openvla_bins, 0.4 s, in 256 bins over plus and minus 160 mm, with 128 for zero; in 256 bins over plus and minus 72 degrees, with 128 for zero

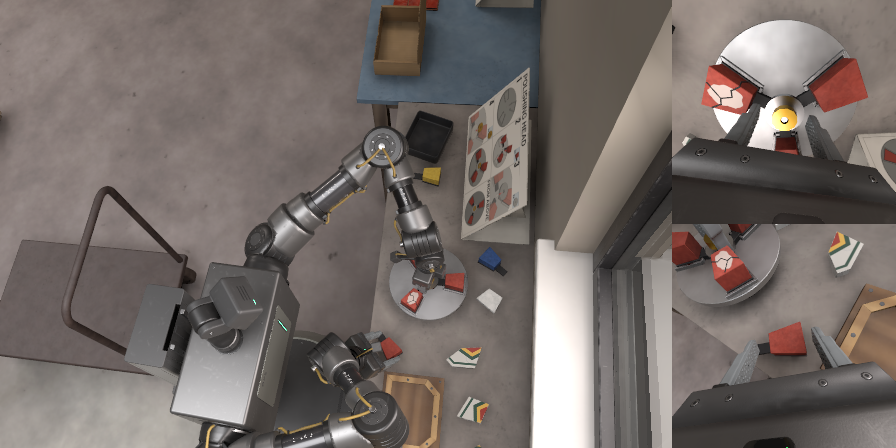R 135 333 1760, 66 -9 75, 55 74 -40, 74. L 254 149 1800, 13 40 91, 40 -86 32, 64. Camera 1799, -13 -40 -91

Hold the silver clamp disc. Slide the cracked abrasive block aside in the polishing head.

146 79 121 131 125 106 173 128 127 128 137 157 194 149
